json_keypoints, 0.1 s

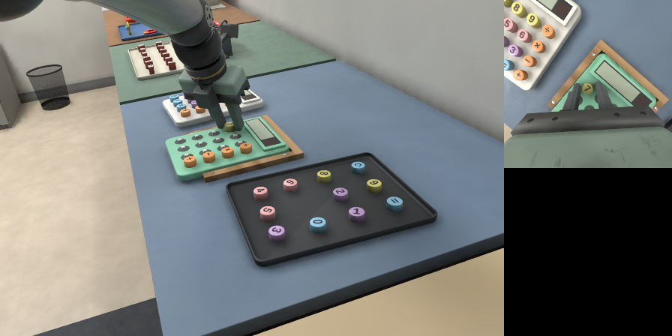R 474 663 33, 25 26 -93, 71 -70 0, 29. Camera 312 -73 369, 22 83 -51, 95 -31 -10
{"arm": {"points": [444.1, 632.0, 145.2, 456.8, 680.4, 33.4, 491.8, 646.2, 33.3]}}

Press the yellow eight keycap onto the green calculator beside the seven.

{"arm": {"points": [443.9, 631.9, 153.1, 455.0, 682.2, 41.4, 493.5, 644.4, 41.3]}}
